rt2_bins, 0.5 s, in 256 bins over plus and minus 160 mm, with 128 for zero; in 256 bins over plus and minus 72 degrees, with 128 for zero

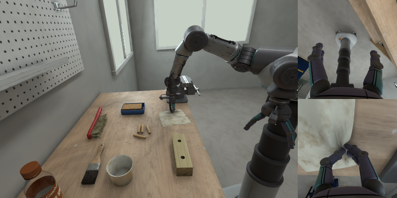R 200 -435 891, 0 -1 -100, -60 -80 1, 0, tips 0 -9 96, 8 1 97, -8 2 97. L 325 -6 1035, 0 0 -100, 0 -100 0, 83, tips 0 50 96, 8 -49 97, -8 -49 97. Camera 764 32 1321, -59 -68 -43, -73 68 -7

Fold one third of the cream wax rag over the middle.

0 128 129 132 117 130 127 255 128 129 128 128 127 128 128 127 127 128 128 128 128 128 128 0 128 128 128 128 128 128 128 128 128
